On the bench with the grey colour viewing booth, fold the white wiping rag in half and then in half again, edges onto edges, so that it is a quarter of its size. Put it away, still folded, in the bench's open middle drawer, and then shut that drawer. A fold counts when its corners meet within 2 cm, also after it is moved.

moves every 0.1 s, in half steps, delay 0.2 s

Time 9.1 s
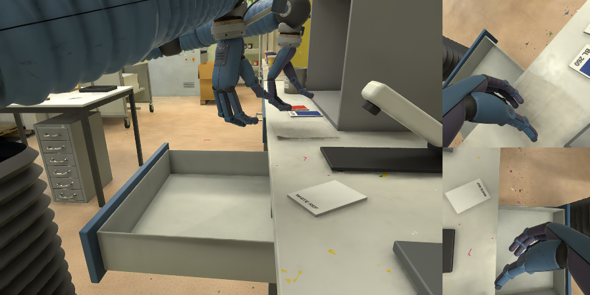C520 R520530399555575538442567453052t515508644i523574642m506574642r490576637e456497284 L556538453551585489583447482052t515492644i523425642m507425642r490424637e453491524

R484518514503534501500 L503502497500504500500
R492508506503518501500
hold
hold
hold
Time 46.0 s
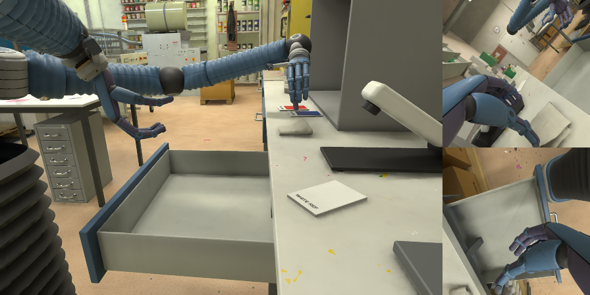C520 R468532404588534534469594488053t515508644i523575642m506575642r490576637e448475274 L555539454500592462531537588068t514500643i523417642m506417642r490416637e452525526

L504500479548532476500
L504500479548532476500
L502502479548534476500e527458462
L502506479548534476500e522462466
L500510480545532478500e521474469
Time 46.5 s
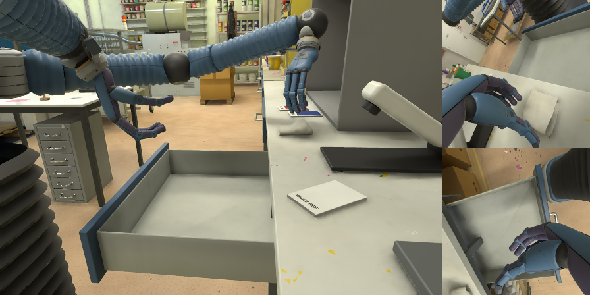C520 R468532404588534534469594487053t515508644i523575642m506575642r490576637e448475275 L557541451514599499559492581068t514500643i523417642m506417642r490416637e459516518

L501516482536524484500e516486473
L500518489527516488500
L499516492516510491500
L498518496
L497518497
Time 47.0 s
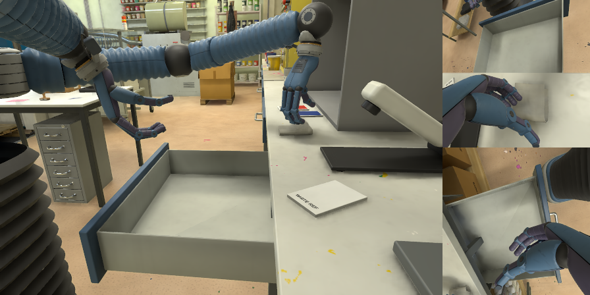C520 R468532404588534534469594487053t515508644i523575642m506575642r490576637e448475275 L559545449533590526571457557068t514500643i523417642m506417642r490416637e462509513

L497516497
L497508493
L500500489
L498496486
L498496486
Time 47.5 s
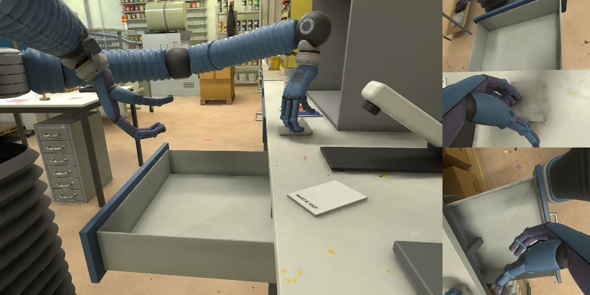C520 R468532404588534534469594487053t515508644i523575642m506575642r490576637e448475275 L559549448534590527571456556068t514500643i523417642m506417642r490416637e462511513

L499496487
L499496487
hold
hold
hold
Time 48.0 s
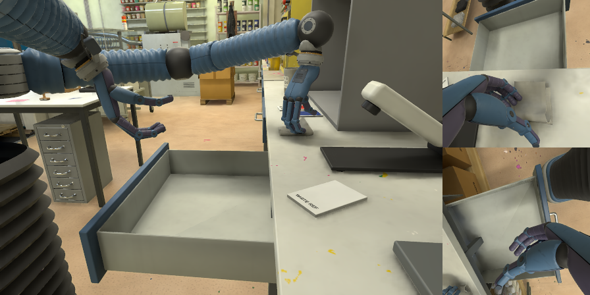C520 R468532404588534534469594487053t515508644i523575642m506575642r490576637e448475275 L559550445534590527571456556068t514500643i523417642m506417642r490416637e463512511

L497480499
L499466503
L502468519
L506482537e498490505
L507494541
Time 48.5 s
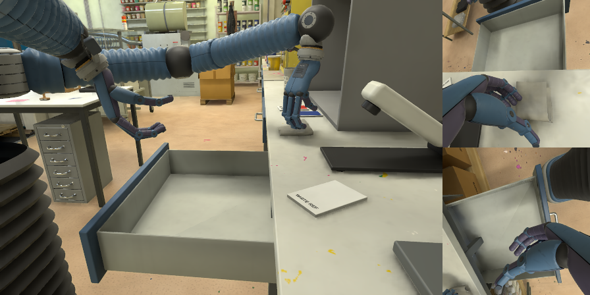C520 R468532404588534534469594487053t515508644i523575642m506575642r490576637e448475275 L559546446534590527571456556068t514500643i523417642m506417642r490416637e463510511

L506502532
L502512519
L501516506
L504514498
L507514497
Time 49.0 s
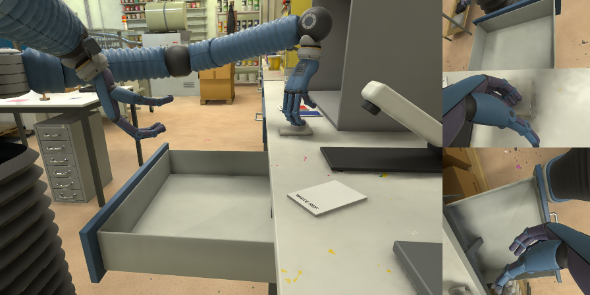C520 R468532404588534534469594487053t515508644i523575642m506575642r490576637e448475275 L561547454534590527571457556068t514500643i523417642m506417642r490416637e461510514

L505516496
L497518497
L485510500
L472502502
L466502502
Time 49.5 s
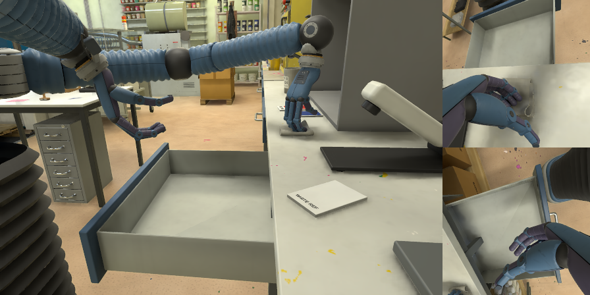C520 R468532404588534534469594487053t515508644i523575642m506575642r490576637e448475275 L562552454534590527571457556066t514500643i523419642m506418642r490416637e462512513

L464502503i500496501
L464500503i500495501m500496501e487502521
L462500504i501494501
L464502503i501493501m501495501
L469502503
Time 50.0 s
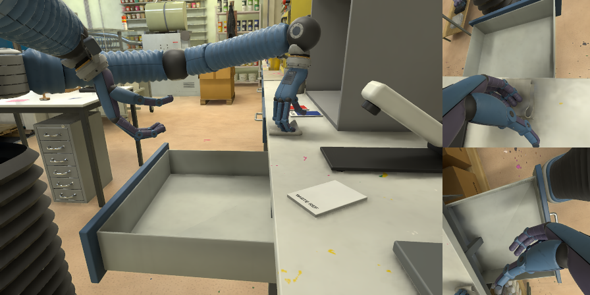C520 R468532404588534534469594487053t515508644i523575642m506575642r490576637e448475275 L552552455534590526571457556066t514500643i522420642m506419642r490416637e457513521

L480502500i501493501
Li501492501m500495501
hold
Li501492501
Li501491501m500495501
L491502500
L485500500
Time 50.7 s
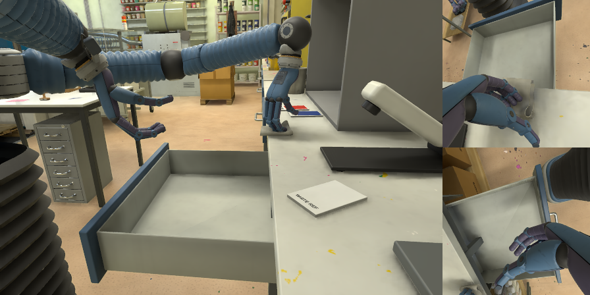C520 R468532404588534534469594488053t515508644i523575642m506575642r490576637e448475275 L548552455534590526571457556067t514500643i523419642m506418642r490416637e455513524

L489490500i501491500
L494476501502502499500
L493462499503504497500i500495500m500499500
L486454498504508494500i499502500m500503500
L461464500507526481500i499506500e478486530
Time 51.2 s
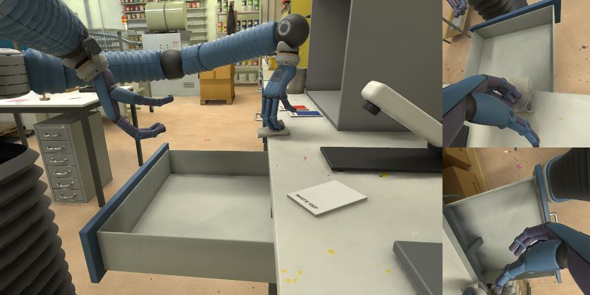C520 R468532404588534534469594487053t515508644i523575642m506575642r490576637e448475275 L547548456535590527571456555074t514500643i524410642m506413643r490416637e454512525

L437482502511544471500i500507500m500503500e452494559
L424494506513552466500e438502572
L424498506512554464500i500502500e432506572
L430510505514552463500
L438518504512548464500
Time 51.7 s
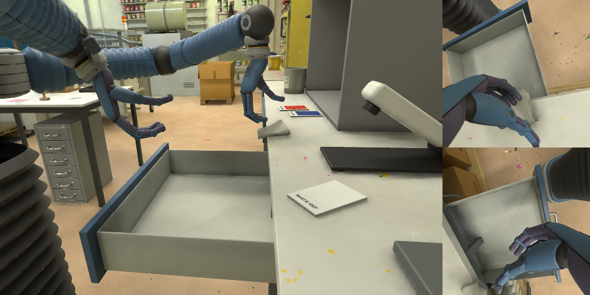C520 R468532404588534534469594487053t515508644i523575642m506575642r490576637e448475275 L535543456562577517572436526069t514500643i523417642m506417643r490416637e445510537

L459542501508538468500
L482560499503524472500
L503560497502514479500
L514546496500510485500
L525524493499506492500
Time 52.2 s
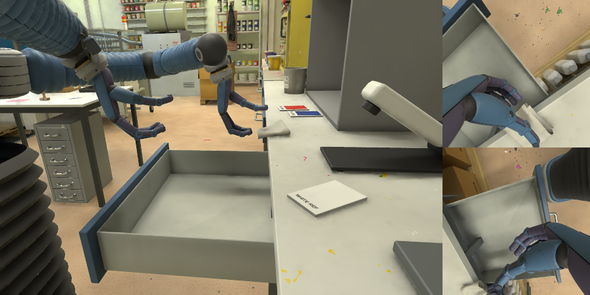C520 R468532404588534534469594487053t515508644i523575642m506575642r490576637e448475274 L526553456584553497553415498068t514500643i523417642m506417643r490416637e428515552

L532506494
L535498495
L529496496e519500485
L516496497e510498493
hold
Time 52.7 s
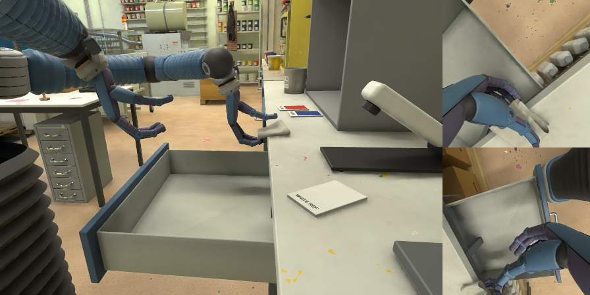C520 R468532404588534534469594487053t515508644i523575642m506575642r490576637e448475275 L534558455587549494549413497068t514500643i523417642m506417643r490416637e428519551

hold
R497496499
L497494497t500498501i500502500m500502500r500502500
L494488496t500495501i500505500m500506500r500505500
L491482495i500505500
L489478494i500505500m500506499r500505500
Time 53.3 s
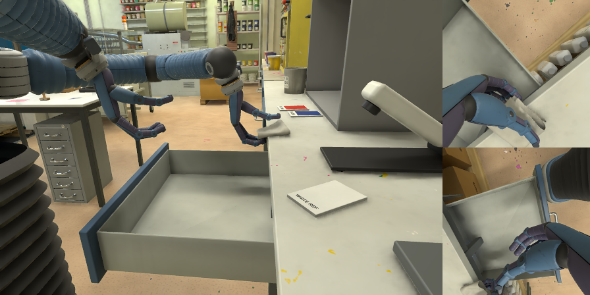C520 R468532404588534534469594487053t515508644i523575642m506575642r490576637e448475275 L535557455587549494549413497066t515499643i523418642m506418643r490417637e429518551

L489480494t500496500i500505500m500506499r500505500
L492488497t500496500i500505500m500506500r500505500
L495498498t500496500i500505500m500505500r500505500
L495502498t500495500i500505499m500505500r500505500
L495500498t500495501i500505500m500505500r500505500
